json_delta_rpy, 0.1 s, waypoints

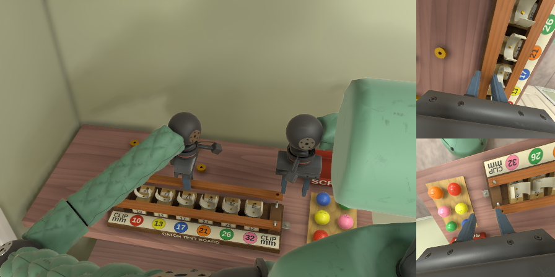R 600 -48 138, 0 0 -100, 26 97 0, 44. L 698 239 86, 0 0 -100, -97 26 0, 23. Base. Camera -149 222 1022, 74 -4 -67, -6 -100 -1

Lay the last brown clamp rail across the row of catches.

{"right": {"position": {"x": 0.0, "y": -0.4, "z": -0.1}}, "left": {"position": {"x": -6.0, "y": 0.3, "z": -4.7}, "rotation": {"roll": 0.1, "pitch": 0.5, "yaw": 0.1}, "grip": 0.13}}
